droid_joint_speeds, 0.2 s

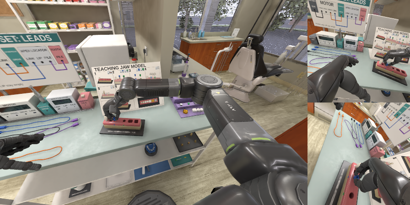R joints 91 24 -92 94 79 -53 18, 497 37 82, -1 0 -100, 57 82 0, 7, tips 16 37 123, 24 58 125, 6 59 124, -10 40 58, -21 40 52. L joints 85 104 -82 141 80 -34 74, 356 267 172, 18 -68 -71, -97 -26 0, 96, tips 15 12 123, 21 -106 124, 4 -106 125, -13 -107 122, -28 -104 102. Torso joints 294. Base. Head -21 39. Camera 90 -28 512, 70 -27 -66, -35 -94 2

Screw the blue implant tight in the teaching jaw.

[0.10, -0.19, -0.12, 0.33, -1.09, -0.74, 2.34, 1.00, -0.003, -0.008, 0.001, 0.004, 0.009, 0.003, 0.000, 0.000, 0.000, -0.005, 0.003, -0.004, 0.000, 0.000, 0.000, 0.00, 0.00, 0.00, 0.00, 0.00, 0.00, 0.00, 0.00, 0.000, 0.000, 0.000, 0.000, 0.000, 0.000, 0.000, 0.000, 0.000, 0.000, 0.000, 0.000, 0.000, 0.000, 0.000, 0.000, 0.000, 0.000, 0.00, 0.00, 0.00]
